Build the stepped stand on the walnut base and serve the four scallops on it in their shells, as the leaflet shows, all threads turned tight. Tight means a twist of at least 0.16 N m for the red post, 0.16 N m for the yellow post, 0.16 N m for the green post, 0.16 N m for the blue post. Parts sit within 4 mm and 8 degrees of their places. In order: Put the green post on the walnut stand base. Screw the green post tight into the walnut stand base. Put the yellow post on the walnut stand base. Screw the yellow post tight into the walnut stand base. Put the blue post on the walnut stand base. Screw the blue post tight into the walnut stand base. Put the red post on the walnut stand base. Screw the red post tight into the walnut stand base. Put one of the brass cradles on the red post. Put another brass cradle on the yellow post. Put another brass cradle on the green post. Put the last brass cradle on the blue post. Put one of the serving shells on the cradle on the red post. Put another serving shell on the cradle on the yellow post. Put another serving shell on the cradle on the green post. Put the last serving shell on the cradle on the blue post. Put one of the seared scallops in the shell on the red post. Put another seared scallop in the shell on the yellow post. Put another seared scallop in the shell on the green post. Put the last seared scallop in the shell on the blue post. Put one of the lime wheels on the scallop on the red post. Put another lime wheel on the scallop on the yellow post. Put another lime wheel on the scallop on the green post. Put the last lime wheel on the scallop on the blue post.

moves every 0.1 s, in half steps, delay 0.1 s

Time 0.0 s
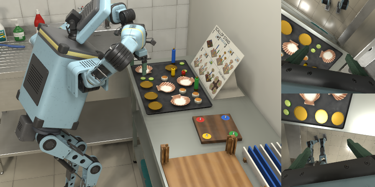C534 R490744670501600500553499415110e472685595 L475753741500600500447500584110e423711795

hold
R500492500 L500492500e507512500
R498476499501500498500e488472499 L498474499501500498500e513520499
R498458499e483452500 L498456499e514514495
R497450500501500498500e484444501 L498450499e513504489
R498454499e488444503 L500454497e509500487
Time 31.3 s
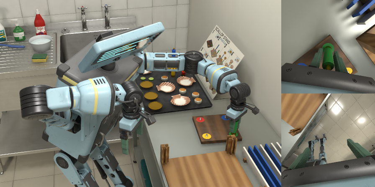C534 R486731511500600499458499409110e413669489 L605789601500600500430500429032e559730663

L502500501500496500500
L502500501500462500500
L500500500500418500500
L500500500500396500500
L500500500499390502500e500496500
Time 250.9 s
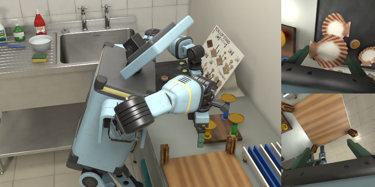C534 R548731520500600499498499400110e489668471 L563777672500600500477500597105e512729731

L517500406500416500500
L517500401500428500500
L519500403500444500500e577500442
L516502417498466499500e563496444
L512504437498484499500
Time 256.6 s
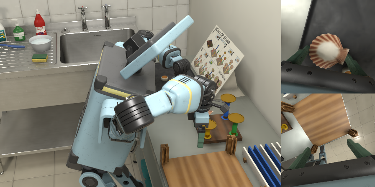C534 R548731520500600499498499400110e489668471 L547798676500600500461500592105e499732735

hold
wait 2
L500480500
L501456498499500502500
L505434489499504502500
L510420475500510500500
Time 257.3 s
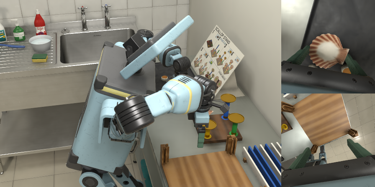C534 R548731520500600499498499400110e489668471 L547795676500600500461500592105e498731735

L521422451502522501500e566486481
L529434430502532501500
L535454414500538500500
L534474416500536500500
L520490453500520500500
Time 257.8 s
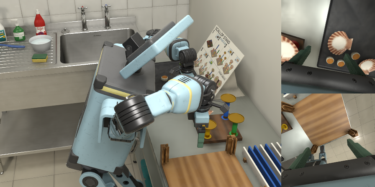C534 R548732520500600499498499400110e489667471 L553775661500600500483500599099e517729728

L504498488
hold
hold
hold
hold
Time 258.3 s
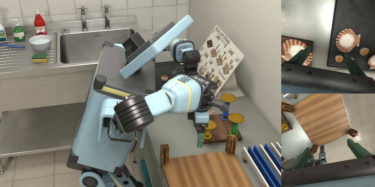C534 R548731520500600499498499400110e489668471 L555773655500600500492500600099e524729724

L494514515500496500511
L486530532500488500500
L479544549500478500500
L478550558500468500500
L478552561500466500500
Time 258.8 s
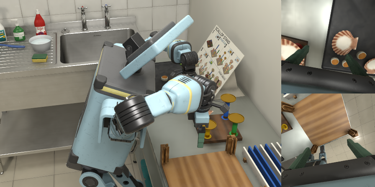C534 R548731520500600499498499400110e489668471 L553779661500600500483500598110e517731729

L476552560500468500500
L480544547500480500500
L487530535
L494516518
hold
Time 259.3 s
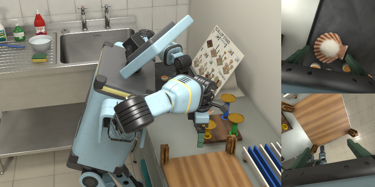C534 R548731520500600499498499400110e489668471 L547791675500600500462500592110e500731735

L500500500
hold
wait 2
L500502500
L500506500
L498510499
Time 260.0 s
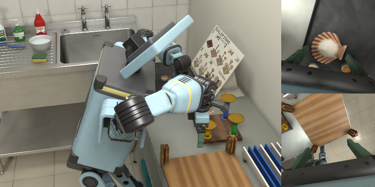C534 R548731520500600499498499400110e489668471 L547792676500600500462500592110e499731735

L498512499498500499500
L500512500
L500512500
L500512500
L500512500
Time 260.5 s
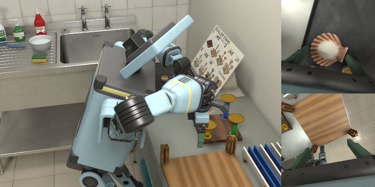C534 R548731520500600499498499400110e489668471 L547795676500600500462501592110e499732735

L500512500
L500508500
hold
hold
L500500500500500500494
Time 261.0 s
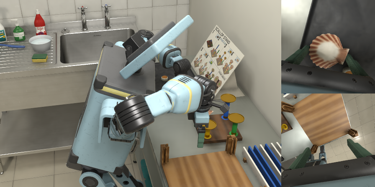C534 R548731520500600499498499400110e489668471 L547797676500600500462501592110e499732735

hold
L500500500500500500494
hold
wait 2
L500480500
L501458498
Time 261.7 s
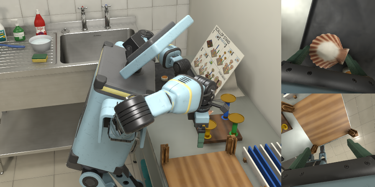C534 R548731520500600499498499400110e489668471 L547797676500600500462500592105e499732735

L504434491502504501500
L510418475502510501500
L521422451500520500500
L529434430500530500500e590490469
L535454414500538500500
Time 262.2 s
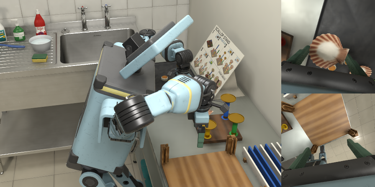C534 R548731520500600499498499400110e489668471 L549780670500600500469500595105e506730733

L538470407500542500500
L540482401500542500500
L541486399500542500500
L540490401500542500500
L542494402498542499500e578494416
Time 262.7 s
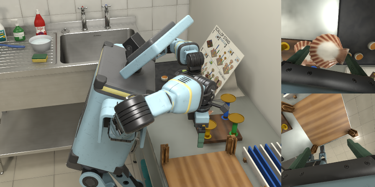C534 R548731520500600499498499400110e489667471 L560772645500600500507500600105e535730716

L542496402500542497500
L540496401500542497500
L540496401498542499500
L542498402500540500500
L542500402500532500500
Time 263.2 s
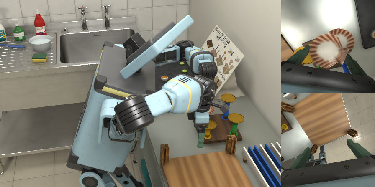C534 R548731520500600499498499400110e489668471 L571771618500600500546500589105e554729691

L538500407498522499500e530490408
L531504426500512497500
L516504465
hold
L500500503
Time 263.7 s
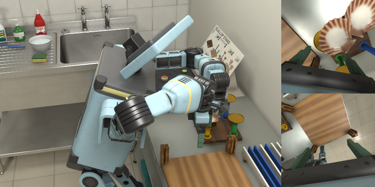C534 R548732520500600499498499400110e489668471 L580771597500600501562499579099e561728670

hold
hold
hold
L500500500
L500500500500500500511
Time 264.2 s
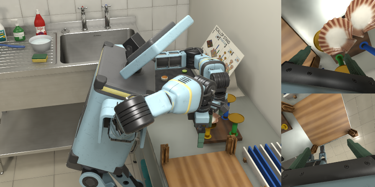C534 R548731520500600499498499400110e489668471 L580771597500600500561500579099e561728670

L496496505497506500500
L493492512496514499500
L490492520494520501500
L487494525492522501500
L483502530492524501500
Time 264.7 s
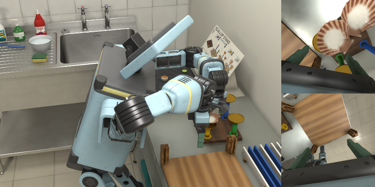C534 R548731520500600499498499400110e489668471 L579770599501600498567501575110e560728674

L484508533493524500500
L486508527493520500500
L489506522494516501500
L493504512497510500500
hold
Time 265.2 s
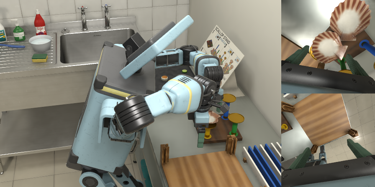C534 R548731520500600499498499400110e489668471 L574771607499600490581507558110e556731685

hold
L500502500
L500506500
L501510498
L501510498
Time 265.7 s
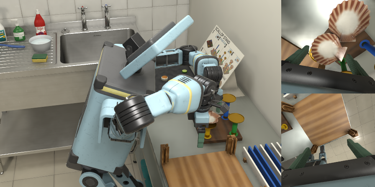C534 R548731520500600499498499400110e489668471 L574772608499599490582507556110e556732686

L501510498
L498512499
L498512499
L500512500
L501510498
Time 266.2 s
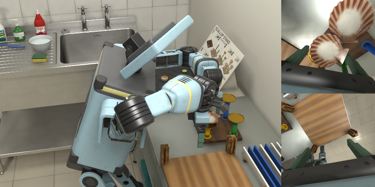C534 R548731520500600499498499400110e489668471 L574775607499599490582507556110e556734685

L501510498
hold
hold
L500500500500500500494
hold
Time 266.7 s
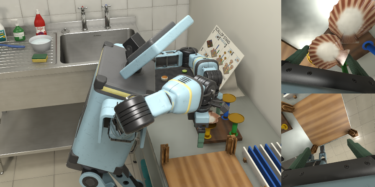C534 R548731520500600499498499400110e489668471 L574777607499600490582507556110e556735685

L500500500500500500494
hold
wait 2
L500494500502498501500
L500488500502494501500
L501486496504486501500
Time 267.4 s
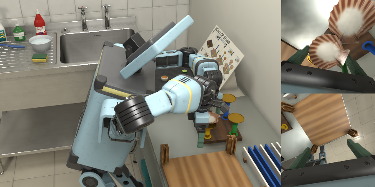C534 R548731520500600499498499400110e489668471 L574776607498600491582507557105e556734685

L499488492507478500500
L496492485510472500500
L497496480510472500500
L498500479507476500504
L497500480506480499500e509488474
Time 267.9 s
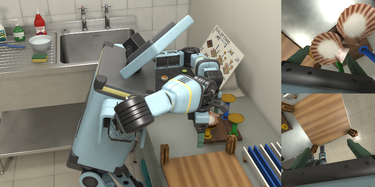C534 R548731520500600499498499400110e489668471 L574774604499600497569503573106e558732679

L497500488503488500504
hold
L500500500500500500500
hold
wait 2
L500500500500500500510
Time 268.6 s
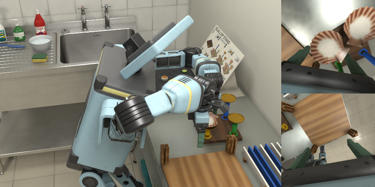C534 R548731520500600499498499400110e489668471 L573774601500600500561500579104e560730676

hold
hold
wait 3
L499498502503504500500
L496496502507510500500
L493496502509514501500
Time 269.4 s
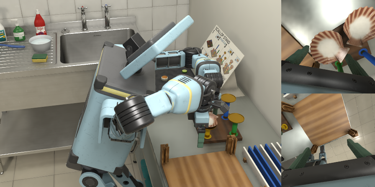C534 R548731520500600499498499400110e489668471 L573774601500600500562500578110e560730675

L492498504509516501500e501484491
L494502505507514500500e501478496
L496506502e500482500
L499512502e500492503
L500510500
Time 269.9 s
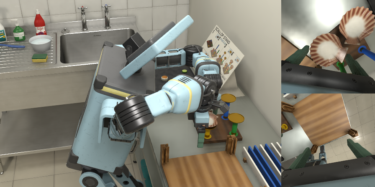C534 R548731520500600499498499400110e489668471 L572773602500600507571495571110e560726674

L500512500
L500510500
L502512501
L502510501
hold
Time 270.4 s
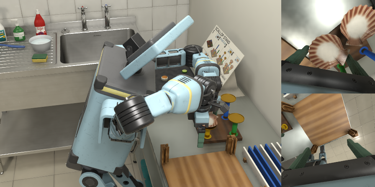C534 R548731520500600499498499400110e489668471 L572777602500600507571495571110e560727674

hold
L500500500500500500493
hold
hold
L500500500500500500493
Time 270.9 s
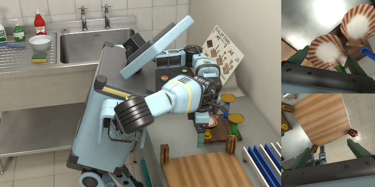C534 R548731520500600499498499400110e489668471 L572777602500600507571495571105e560727674

hold
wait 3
L498496499497500500500
L498490499493500500500
L501488498490500500500
L501490498491500499500
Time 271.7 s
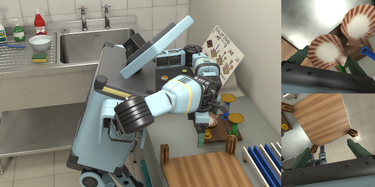C534 R548731520500600499498499400110e489668471 L572776602500600503571498571105e560727675

L498494499496500499500
hold
hold
hold
L507500488500488500500
L509502477500476500500
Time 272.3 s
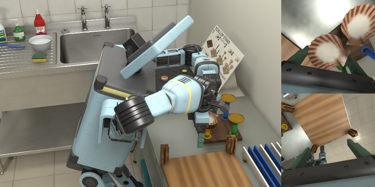C534 R548731520500600499498499400110e489668471 L572775602500600500571500571105e559727677

L507510478500482500500
L504516488
hold
L500502500500500500510
L500500500
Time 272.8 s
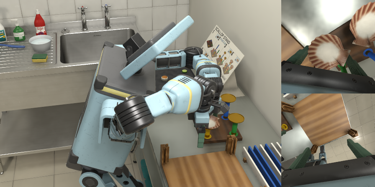C534 R548732520500600499498499400110e489668471 L573777598500600500562500578105e560729673

hold
hold
hold
hold
L500482500
L500462503
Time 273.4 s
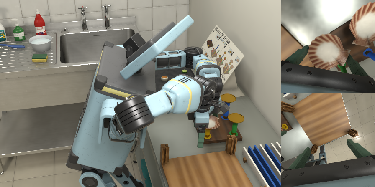C534 R548731520500600499498499400110e489668471 L573777598500600501562500578110e560729673

L495450516
L491452536499498502500
L486470567499496502500e479482566
L482490593500494500500
L478506605500490500500
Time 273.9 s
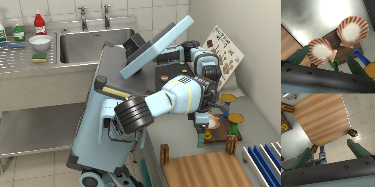C534 R548731520500600499498499400110e489668471 L571767609500600500560500580110e558723681

L475512606500486500500
L475512606500484500500
L476512604500482500500
L478514605502478501500e424504591
L476514604502476501500e418500581
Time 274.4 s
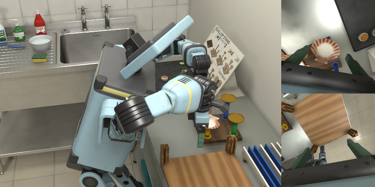C534 R548731520500600499498499400110e489668471 L564770638501600499548500588110e543726708

L475512603500478500500
L472512603499478502500
L469512604502476501500
L467512602502476501500
L466514601500478500500
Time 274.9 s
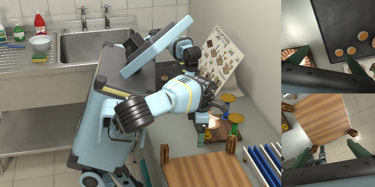C534 R548731520500600499498499400110e489668471 L556773666500600500527500596110e518727728

L463514599500478500500
L458512598500478500500
L456512597500478500500
L454514597500476500500
L452514593502476501500e393494501
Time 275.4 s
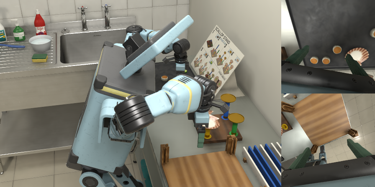C534 R548731520500600499498499400110e489668471 L545777693500600499506501600110e486726737

L449512594502478501500e396498493
L447512593500478500500
L443514592500476500500
L440514590502476501500
L438514586502478501500e420494474
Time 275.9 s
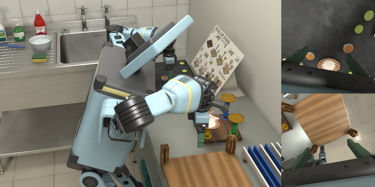C534 R548731520500600499498499400110e489668471 L530780718500600499484501599110e458724735

L436514587500478500500e427498471
L438512586501478498500e437498471
L436512584502480501500e447496474
L435512586502482501500e456498475
L438514586500486500500e464500478
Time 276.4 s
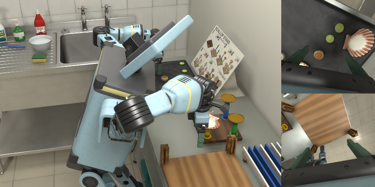C534 R548731520500600499498499400110e489668471 L512784742500600499465501594110e439723727

L439518584500490500500e473502483
L442524576502494501500e481504489
L455530559
L470532538
L487522518
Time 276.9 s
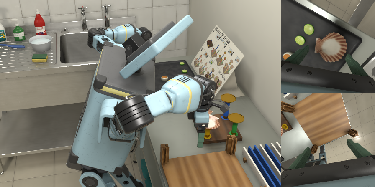C534 R548731520500600499498499400110e489667471 L498790761500600499459501591110e432723724

L496506505
hold
hold
hold
L502506501500498500500
L503510500
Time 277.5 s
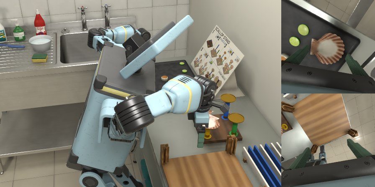C534 R548731520500600499498499400110e489668471 L497792762500600500459500591110e432724723

L502510497
L501510498
L500512500
L500512500
L501512498
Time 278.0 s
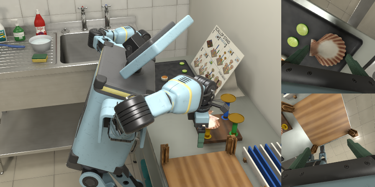C534 R548731520500600499498499400110e489668471 L497794762500600500458500591110e433724724

L501512498
L500510500
L500510500
L500510500
hold
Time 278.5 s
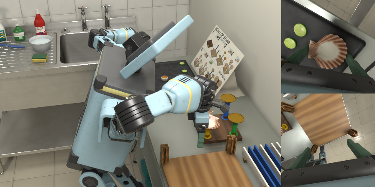C534 R548731520500600499498499400110e489668471 L497798762500600500458500591110e433725724

hold
L500500500501500498493
hold
L500500500500500500500
L500500500499500502493
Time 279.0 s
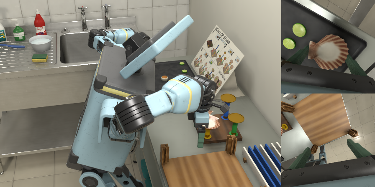C534 R548731520500600499498499400110e489668471 L497798762501600500458500591105e433725724

hold
L500500500500500500500
hold
hold
L501480498e495502496
L505458494
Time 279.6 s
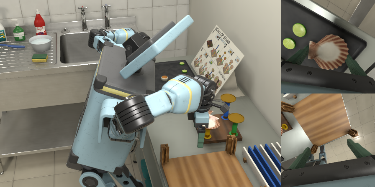C534 R548731520500600499498499400110e489668471 L497798762500600500458500591105e433725724

L520446473500502500500
L538444448500506500500
L553448430500514500500
L561454420500522500500e521498513
L562460414500530500500e529504518
